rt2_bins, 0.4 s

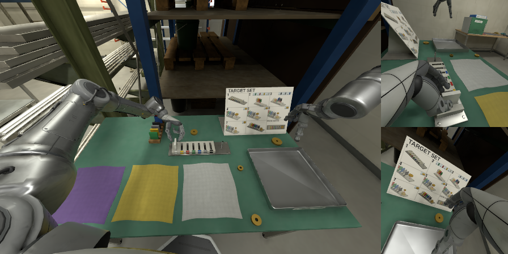R 594 -345 253, 0 0 -100, 99 -14 0, 104, tips 9 -10 133, 25 112 135, 7 113 135, -11 113 131. L 586 182 78, -63 -16 -76, -24 97 -1, 25, tips 15 -30 134, 26 -71 135, 7 -71 135, -11 -43 71. Base. Head 10 44. Camera 138 13 635, 70 13 -70, 18 -98 0

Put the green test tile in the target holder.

0 128 128 128 128 128 128 0 128 128 128 128 128 128 128 128 128 128 128 128 133 145 150 138 107 159 192 128 128 128 128 128 128 128 128 128 128 128 128 128 128 128 128 128
